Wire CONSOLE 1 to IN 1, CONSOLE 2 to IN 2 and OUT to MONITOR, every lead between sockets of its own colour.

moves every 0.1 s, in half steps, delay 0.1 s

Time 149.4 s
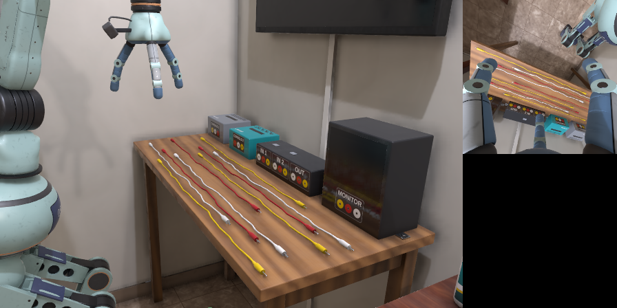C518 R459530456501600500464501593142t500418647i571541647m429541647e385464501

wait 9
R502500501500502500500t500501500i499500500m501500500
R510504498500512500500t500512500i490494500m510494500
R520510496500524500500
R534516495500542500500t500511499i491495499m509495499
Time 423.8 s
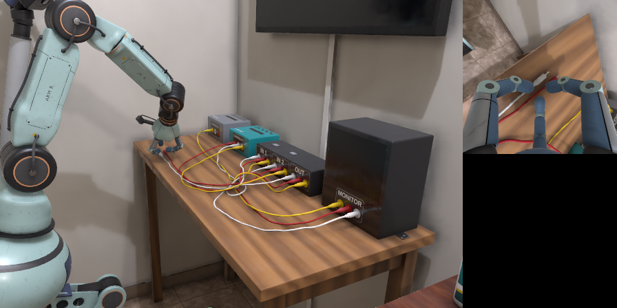C518 R442602570475582551559472575022t500480632i516509632m483510633e404498497

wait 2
R500502500
R497506501498502499500
R493508501
R492508503498502499500
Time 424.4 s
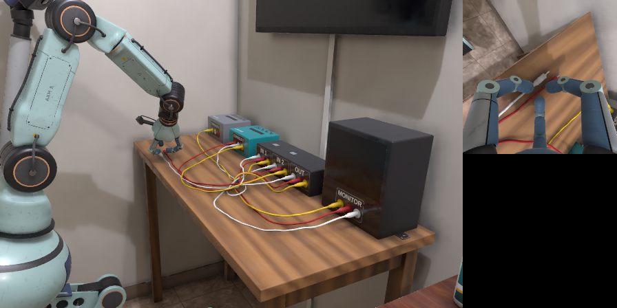C518 R442603570476583551560472575022t500480632i516509632m483510633e404498497

R495510502497502501500
R495510502
R495510502498500499500
R496510500
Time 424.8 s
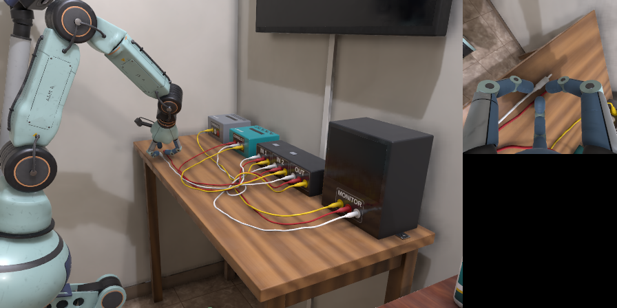C518 R441605571476584550561473575022t500480632i516509632m483510633e404498498

R498510499498502499500
R500510500
R500510500500500500500
R500510500
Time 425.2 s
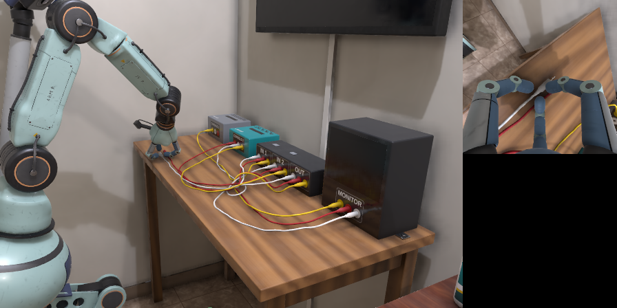C518 R440607571477584549561473575022t500480632i516509632m483510633e404498498

R500512500
R500498500t500501500
Rt500500501m499499501
R499500502
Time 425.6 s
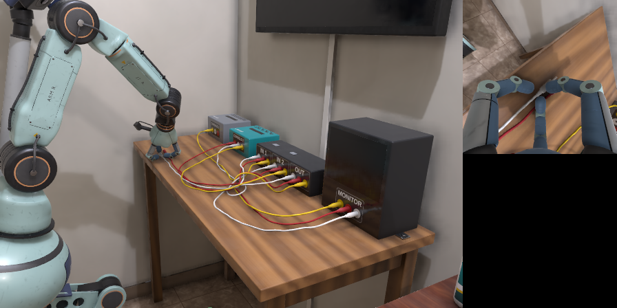C518 R440608571477584549561473575022t500481632i516509632m484510632e405498499

hold
hold
hold
R500502500t500505500i496498501m504497501
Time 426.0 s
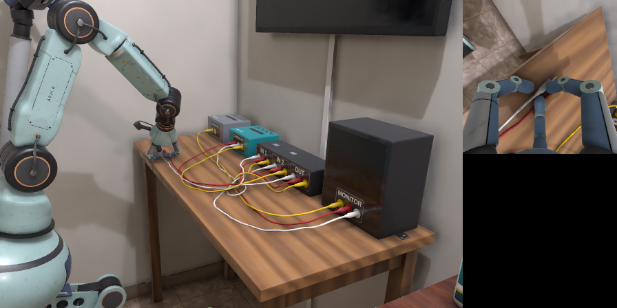C518 R440608571477584549561473575022t500481633i516509632m484510632e405498499

R500504500i496498500m504497500
R500506500t500505500i496498500m504497500
R499506502t500504500i495497500m504497500
R499506502t500504500m504497500
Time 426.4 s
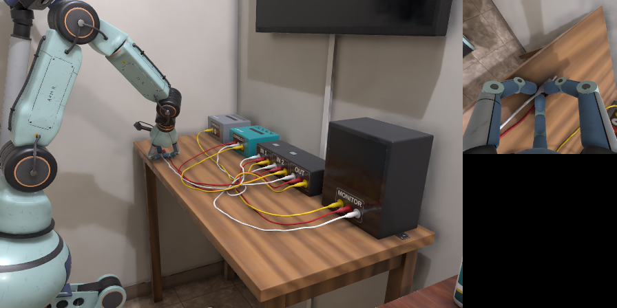C518 R440608571477584549561473575012t500486633i513507633m488508632e405498499

R499506502t500504500i496497500
R500508500t500505500i500500499m499500500
R498510499t500505500
Rt500501500i499500500m500499500
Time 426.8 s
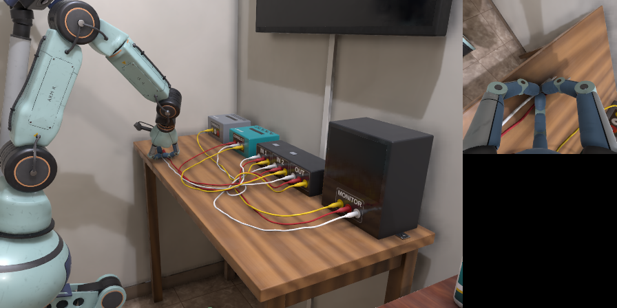C518 R441608571477584549561473575007t500491633i512507633m490507632e405498499

R499508502t500502498i494497498m504496498
Rt500502497i493496497
hold
Rm505496497
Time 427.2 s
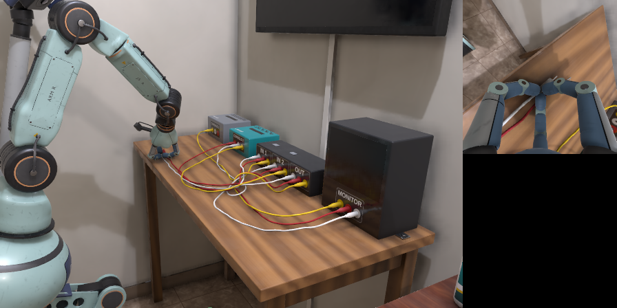C518 R441609571477584549561473575005t500491633i510506631m491507632e405498499

Rt500504497i495497498m506495496
Rt500504497i497498499
R497500501t500505496i496498498m506494495
R497482501i496497498m507493495
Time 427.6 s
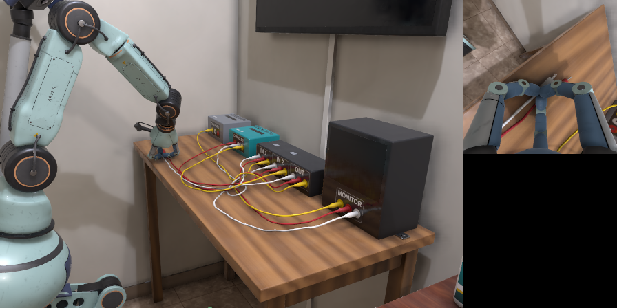C518 R441609571478584549561473575002t500492632i506504629m492507632e405498499

R500456500t500506496i495497497m508493494
R507424495499504502500t500507495m509493493
R515416501498514504500t500508495i494496496m510493492
R523438525498534508500t500508494i493496495m510492491
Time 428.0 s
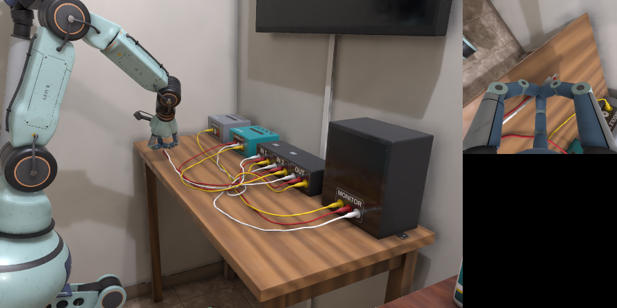C518 R441597570478584549563474573001t500492632i506504629m492507632e401496495

R528464550498550513500t500509494m511492491
R529486562495558513500i492495494m512491490
R529496562495558513500t500510493i491495494m512491489
R529498562498558513500i490494493m513490488
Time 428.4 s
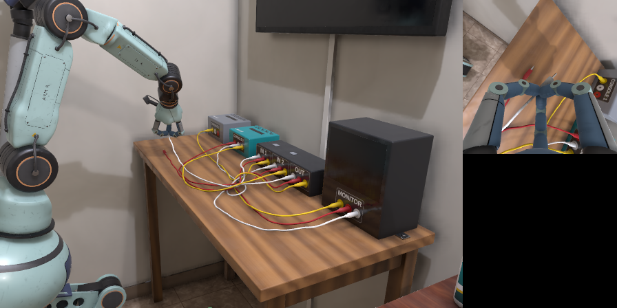C518 R448590581489584553587482546001t500492633i506504629m492507633e399496495

R528498561501558512500t500511492
R528500561501560512500i489493492m514490487
R528500561504560511500t500512491i489493491m515489486
R526500560504560509500t500513490i488493490
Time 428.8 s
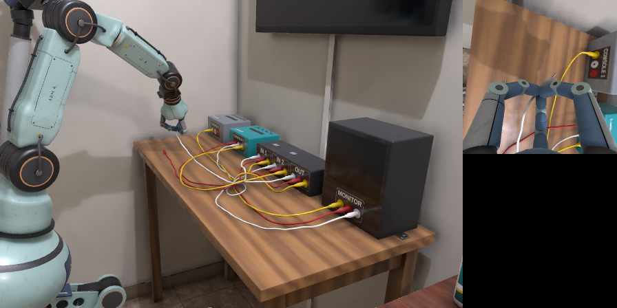C518 R455590594505584553600492504001t500492633i506504629m492507633e402498500

R526500560505560507500i487492490m516488485
R528502561509560505500t500514489i487492489m517488483
R526504560512558504500
R524502559512558504500t500515488i486491487m518487482
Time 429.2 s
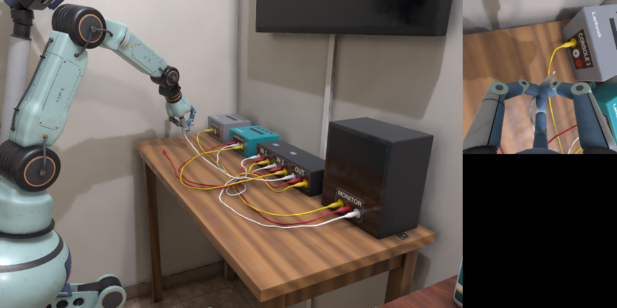C518 R461590607524582551592497461001t500492633i505504629m493507633e405501507

R527506558510556503500
R531518554508552502500t500516487i485490486m519486480
R533530546508540502500
R532540530504522500500t500517487i483490485m520486479
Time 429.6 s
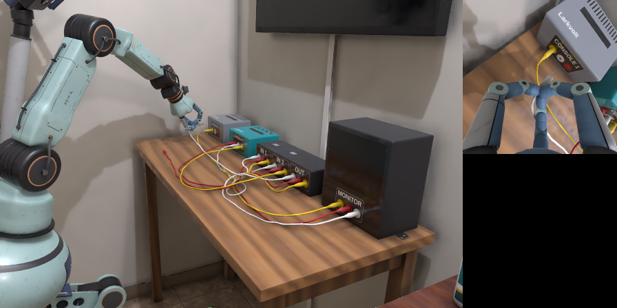C518 R468593619541580544571503429000t500492633i505504629m493507633e407506519

R528542516
R522532509500502500500t500516487i484490486m519486480
R517520506t500514489i486491488m517487483
R511510505
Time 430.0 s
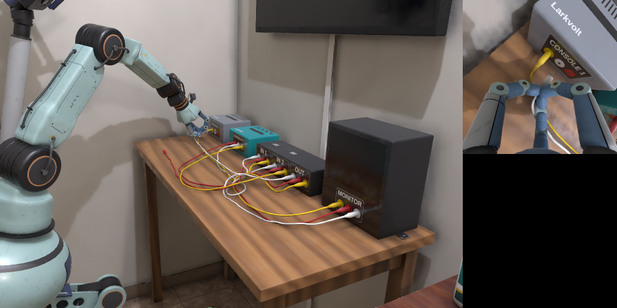C518 R473600622543580542566504425000t500493633i505504630m493508633e411513526

hold
hold
R500500500
hold
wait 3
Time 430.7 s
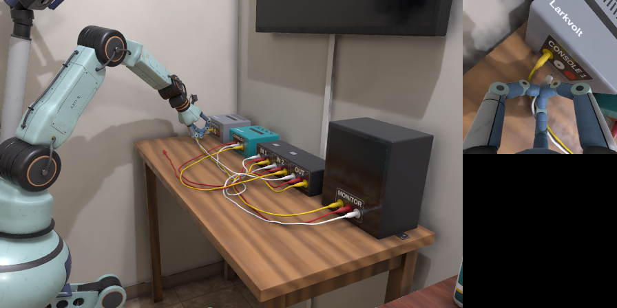C518 R474601623543580542566504425000t500493633i505504630m493508634e412514527

R502500501500502500500
R504500504
R508498506500502500500
R510498507500504500500
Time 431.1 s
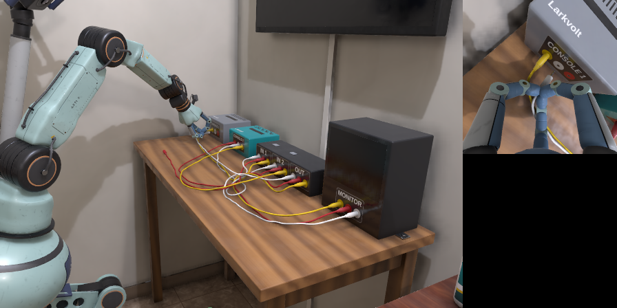C518 R475601623544580542565504424000t500493633i505504630m493508634e412514528

R508498506
R508500506
R511500505
R511500505
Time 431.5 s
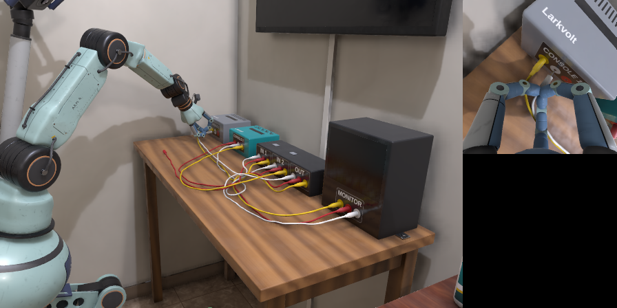C518 R477601625544580541564504423001t500493633i505504630m493508634e413515529

R509500505
R511500505
R509500505t500516487i484489485m519485479
R498500499t500517486i482488483m521484477
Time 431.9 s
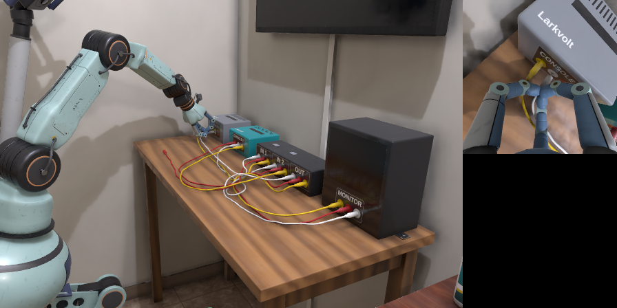C518 R479601626544580541564504423001t500493633i505504630m493508634e414517530

Rt500518484i481488481m522483475
hold
hold
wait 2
R498500499501500498500t500520482i479487478m524482471
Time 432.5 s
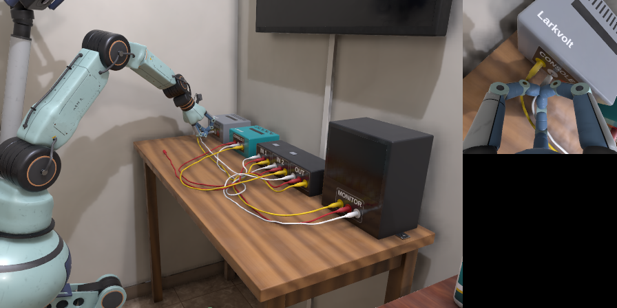C518 R479601626544580541564504423000t500493633i505504630m493508634e414516530

R500500500502502492500t500521481i478486476m525482470
R502500501505502487500
R505498503506500483500t500520483i479487479m524482472
R505498503506498483500t500517486i483489484m520484478
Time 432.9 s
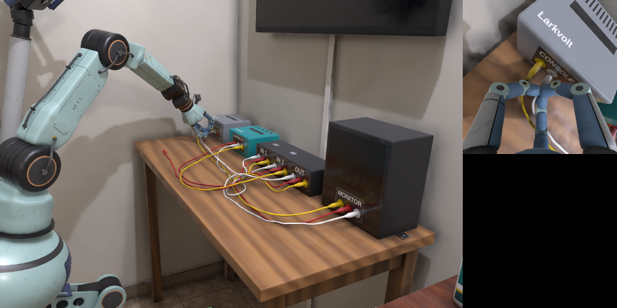C518 R479601626549577542563502423000t500493633i505504630m493508634e413516530

R508500506t500518485i482488482m522484476
R513500506t500520483i480487479m524483473
R514500507t500521481i478486475m526482469
R514500507
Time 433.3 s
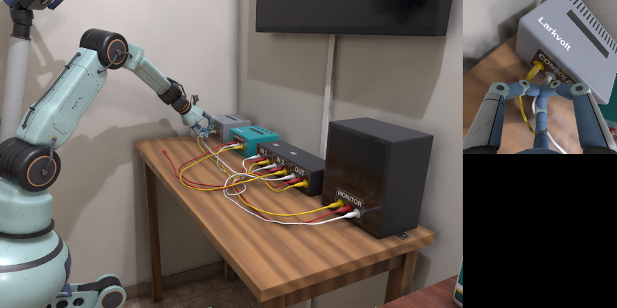C518 R480601626554572544564499423000t500493633i505504631m493508634e413516530

R519500507t500521481
R522502509
R502502501500500500500m526481469
R502500501i478485476
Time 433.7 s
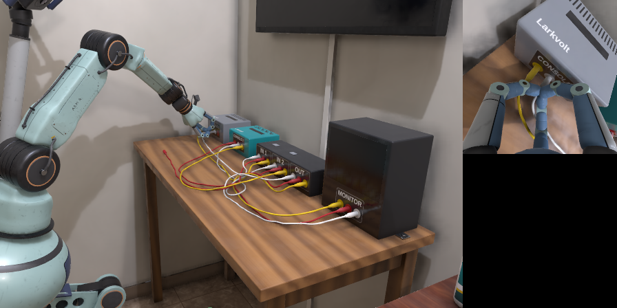C518 R481601627554572544564499423001t500493632i505505630m492508634e413517530

Rm526481468
hold
hold
hold
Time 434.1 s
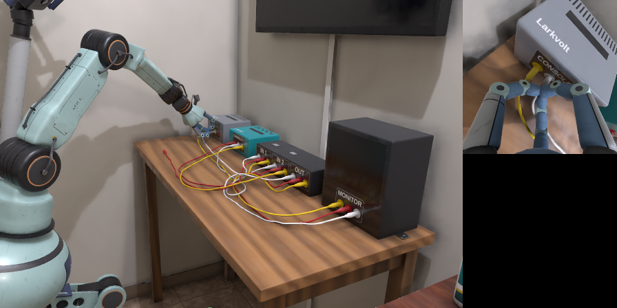C518 R480601627554572544564499423000t500493633i505505630m493508635e413516530

R500500500
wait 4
Rt500519483i480486478m524482471
R502500501t500509491i490492489m514488483
R502498501501500498500t500494498i505501499m498498494
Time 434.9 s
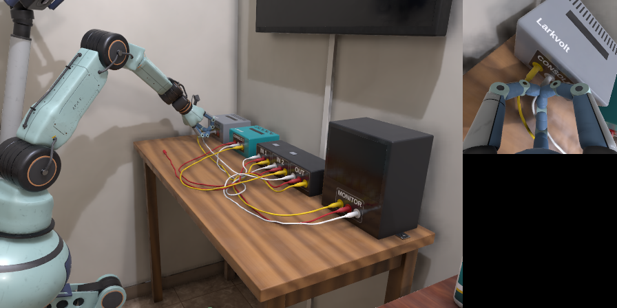C518 R480601627554572544564499423000t500493633i505505631m493508635e413516530

Rt500488501i512505502m491502498
Rt500489501m490502499
Rt500493501m490502501
Rm492501501
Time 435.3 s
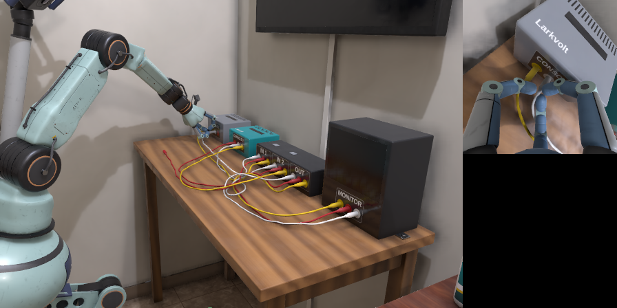C518 R481600627554571544564499423015t500483633i513507631m487509632e413516530

Rm494501501
R497500496
R494500495
R487498494
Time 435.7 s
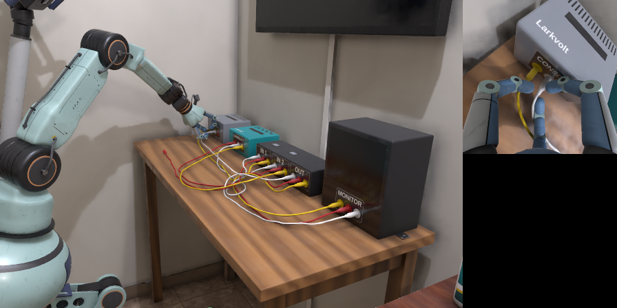C518 R481600627554571544564499423023t500481632i516509632m481510632e413516530

R482494491m499500500
R477482488
R471466486m500499501
R467456481497494501500
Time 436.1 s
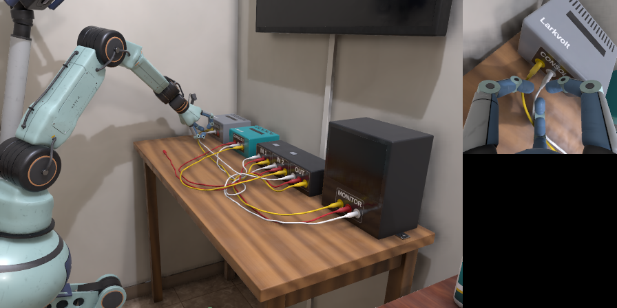C518 R477598625554571545564499423023t500481632i517509632m481511632e411513528

R462452469494480504500m501499501
R464462460489468504500m502500500
R473480455487460504500
R480496459486454506500
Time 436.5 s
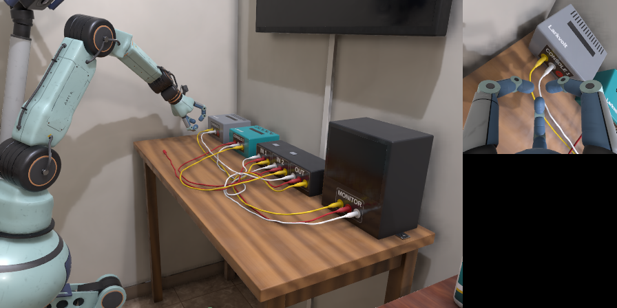C518 R469589619547574548574497432023t500481632i517509632m482510633e407506518

R482500460486454506500
R482498460487452504500
R480500456485448504500
R476502454487446503500
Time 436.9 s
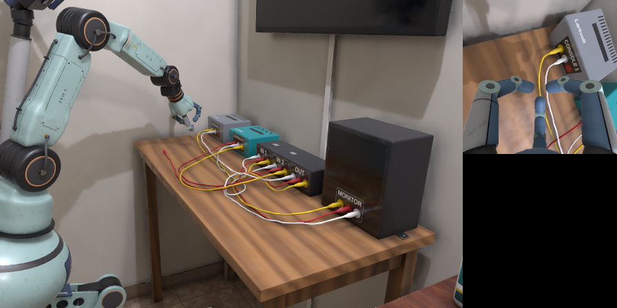C518 R464589610527580553592494462022t500481632i517509632m483510633e406502510

R475504452491442500500
R476504450492442498500
R474506449494442495500
R474506449497442492500
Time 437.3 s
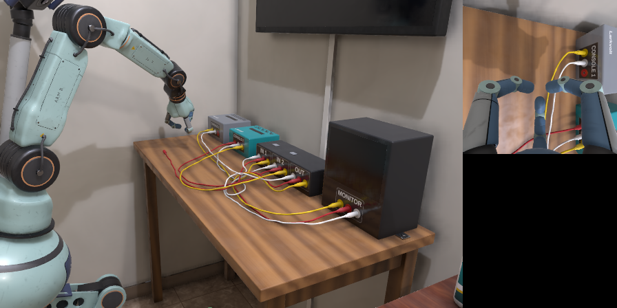C518 R458590599506585553600492502022t500481632i517509632m483510633e406500505

R474508449503442490500
R476510450505442489500
R474510449506444487500
R474512449509444487500
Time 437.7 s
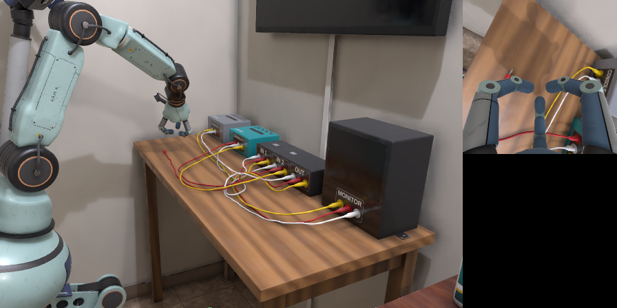C518 R452591588489584553589484543022t500481632i517509632m483510633e405499501

R477522453508448488500
R480534459505456489500
R487540473504470493500
R493540487502484496500
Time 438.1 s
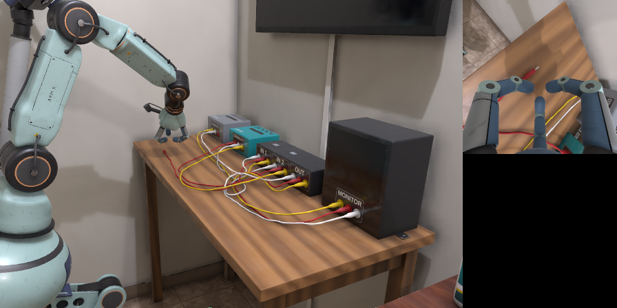C518 R447596578478583552566474571022t500481632i517509632m483510633e405498499

R497528496
hold
hold
hold
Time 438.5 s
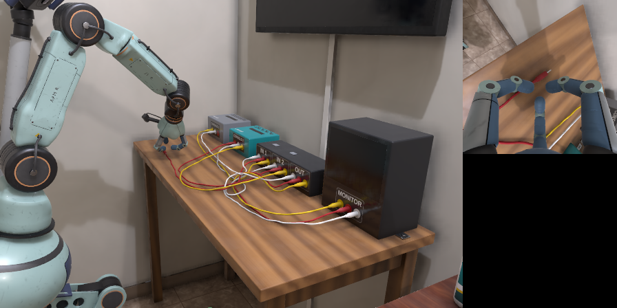C518 R446602577475583551560472575022t500481632i517509632m483510633e407500500

R500502500500502500500
R496506503500504500500
R494508504500506500500
R494508504500508500500
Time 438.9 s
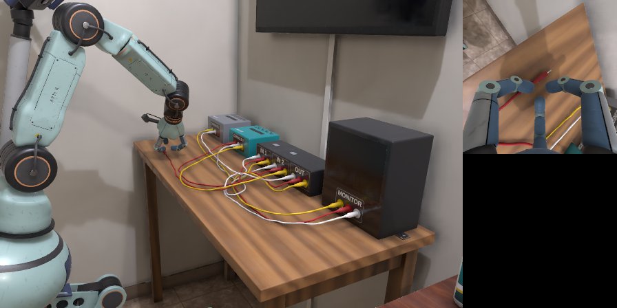C518 R445603577476583551561472574022t500481632i517509632m483510633e407499500

R494506504500508500500
R494506504498508499500
R494508504498506499500
R495508502500506500500
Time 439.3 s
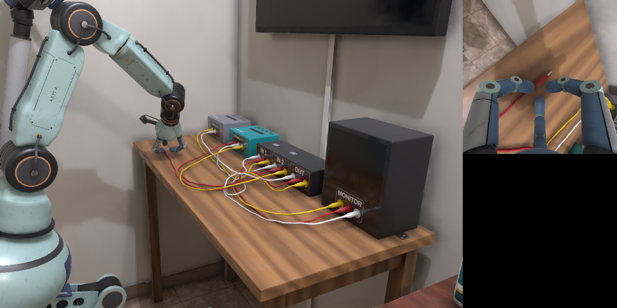C518 R444604578480583552566472570022t500481632i517509632m483510633e406499500

R497510501
R497510501500502500500
R497510501500502500500
R500510500
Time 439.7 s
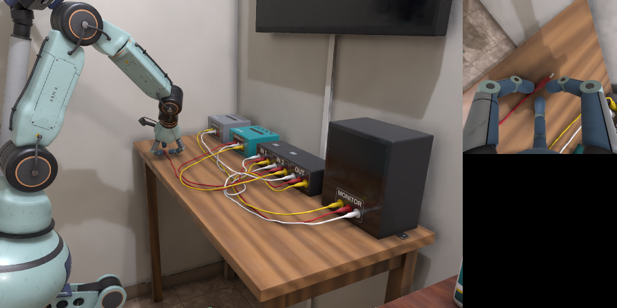C518 R443606578481583553567472568022t500481632i517509632m483510633e406499501

R500510500
R500510500
R500510500
R500500500m500499500
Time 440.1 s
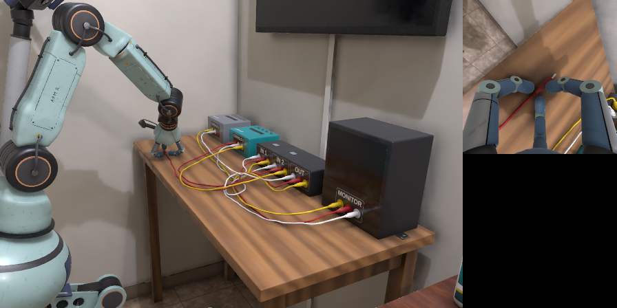C518 R443608578481583553568472568022t500482632i517509632m484511633e407500501

hold
Rt500499501
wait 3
R499502502t500505500i496498500m504497500
hold
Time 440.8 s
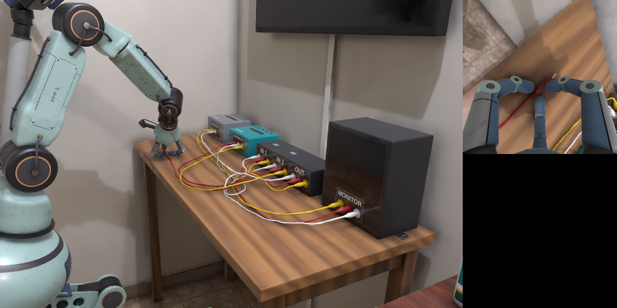C518 R443608578481583553568472568022t500481633i517509632m484510633e407500501

R501504503t500505500i496498500m504497500
R501506503t500504500i496498500m504497500
R499506502t500504500i496498500m504497500
R498506504t500504500i496498500m504497500
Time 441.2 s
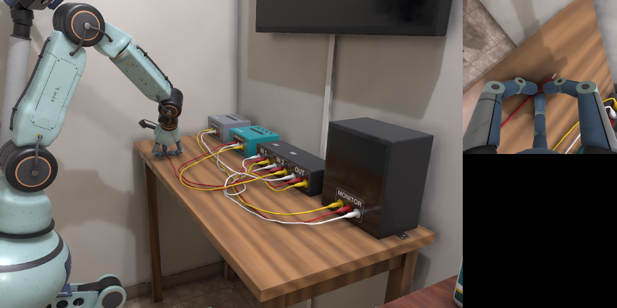C518 R444608578481583553568472568010t500487633i512507633m489507633e407500501

R498508504500500500500t500504500i496497500m504497500
Rt500505500i501500500m500499500
R499508502t500502499i497499499m503498498
Rt500504497i494497497m506496496
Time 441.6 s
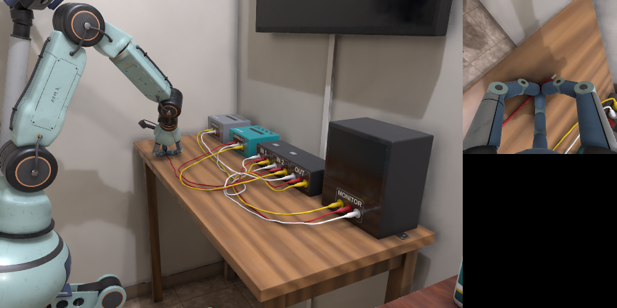C518 R443608578482583553568472568005t500491634i511506632m491506633e407500502

Ri493496497m506495496
Rt500505496i493496496m507495495
R498508504i494496497
Rt500506496m507494494
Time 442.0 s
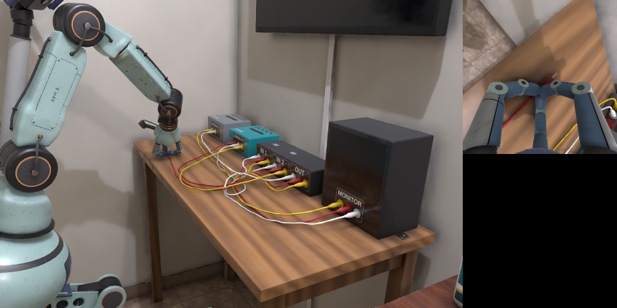C518 R444609578482583553568472568001t500491633i506504630m492506633e407500502

Ri495497498m508493494
R499498502i494497497m509493493
R499482502t500507495i494496496m510493492
R503456499t500508494i493496495m511492491
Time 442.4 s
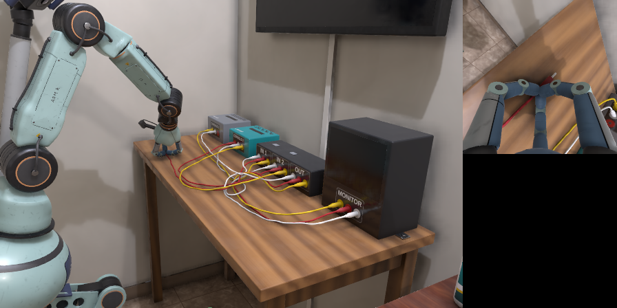C518 R443608579481583552568472568001t500491633i506503630m492506633e407500501

R506426492500502500500t500509493i492496494m511492490
R513420497498514504500i492495494m512491489
R522436518498534508500t500510493i491495494m513491489
R529462535498548513500i491495493m513491488
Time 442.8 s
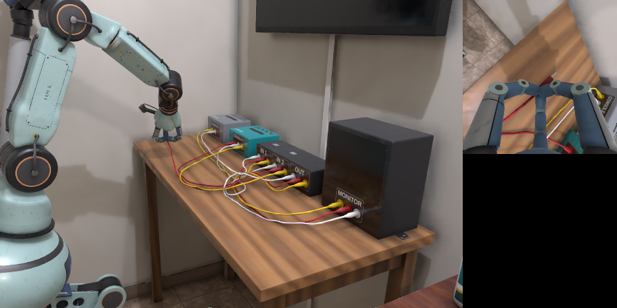C518 R445593578484583553573474563001t500491633i506503630m492506633e401496496

R529482544497554514500t500511492i490494492m514490487
R530494547497556514500
R530498547498558513500t500512491i489493491m515489486
R528498546501558512500
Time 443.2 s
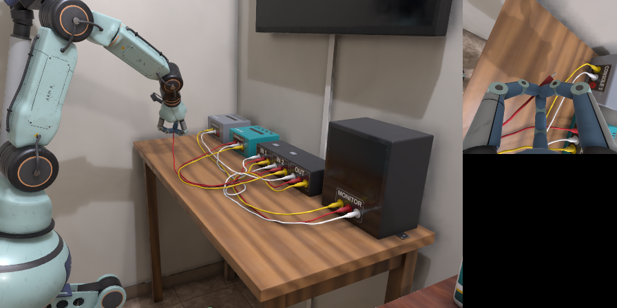C518 R452590588497583555594484529000t500491633i506503630m493506633e401497497

R528498546501558512500t500513490i487493490m517489485
R529500544504556511500t500514490m517488484
R528500546507556508500t500514489i486492489m518488483
R527502545508558506500t500515489i486492488m519487482
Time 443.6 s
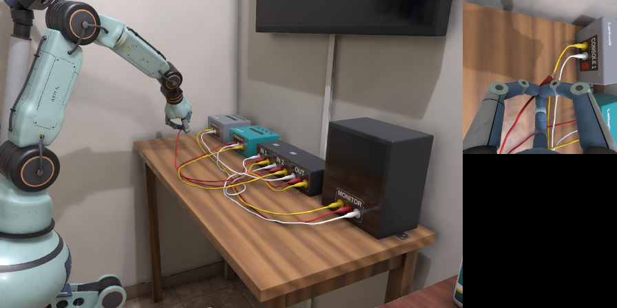C518 R459590597514583554599492488000t500492633i505503630m493506634e403498502

R528502546509558505500t500515488i485491487m519487481
R527502545511558505500t500516487i484491486m520486480
R528502543512558504500i484490485m520486479
R528510541510554503500t500517486i483490484m521486478
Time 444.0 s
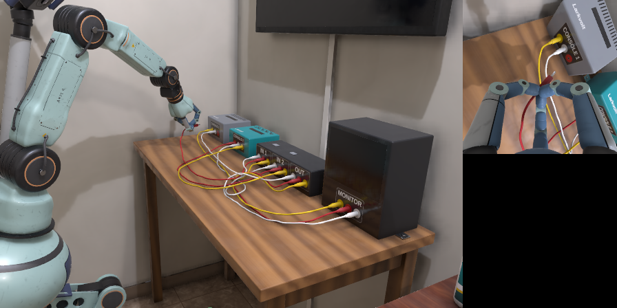C518 R466590607532581550585498448000t500492633i505503630m493506634e405501508

R533520541510548503500
R534530535508536502500t500518485i482489483m522485477
R531540522504518500500i482489482m522484476
R527538514i482489483m522485477
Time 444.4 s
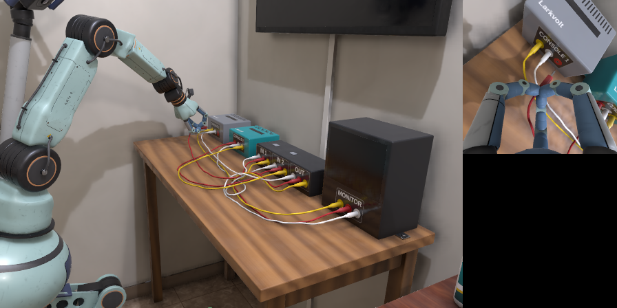C518 R473595615545579542566503425000t500492633i505503630m493507634e408507518

R521528508t500515489i485491488m518487482
R515518505
R509508505t500515488i485491487
R504504502m519486481
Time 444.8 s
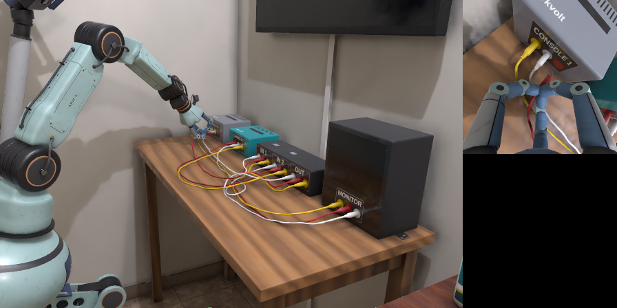C518 R477600617545578542565503424000t500492634i505504631m493507634e412511523

R500502500
hold
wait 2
R502500501
R505500503500498500500
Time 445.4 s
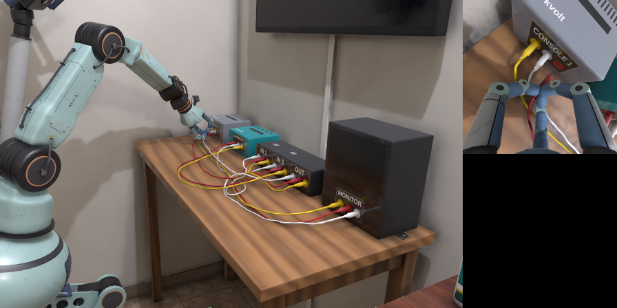C518 R477601617546578543565503424000t500492634i505504631m493507635e412511523

R509500505
R511500505501496498500
R509500505
R509500505
